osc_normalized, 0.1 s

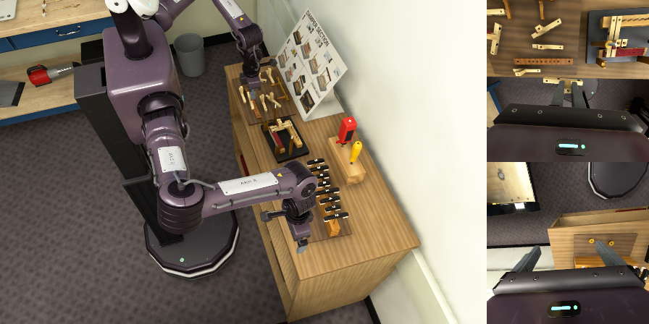R 361 -496 213, 0 0 -100, 0 100 0, 110. L 415 135 156, 0 0 -100, -7 -100 0, 13. Base. Camera 149 -869 1229, 11 54 -83, 96 -26 -4

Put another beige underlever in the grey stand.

[0.000, 0.000, 0.000, 0.000, 0.000, 0.000, -1.00, 0.027, -0.041, 0.051, -0.003, -0.006, -0.081, 1.00, 0.000, 0.000, 0.000]
